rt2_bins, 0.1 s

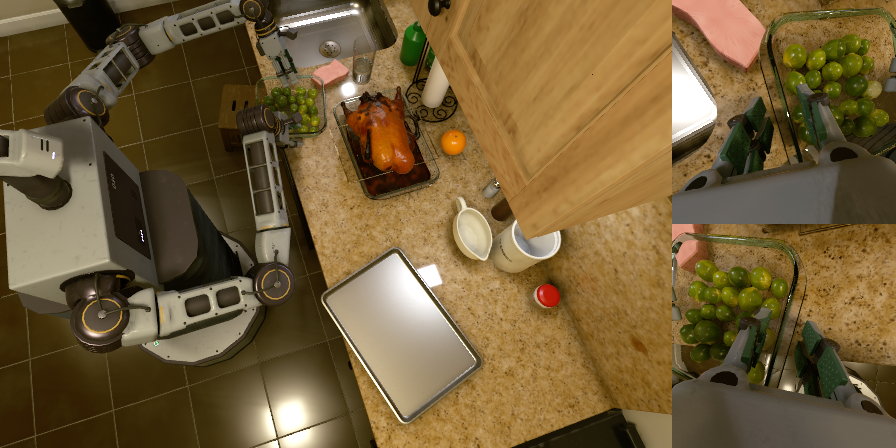R 545 193 52, 41 26 -87, -23 -90 -38, 42. L 595 406 52, 24 -43 -87, -22 -90 39, 43. Camera 438 -481 1134, 13 32 -94, 95 -30 3

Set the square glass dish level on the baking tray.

0 128 128 127 128 128 128 250 128 128 128 128 128 128 249
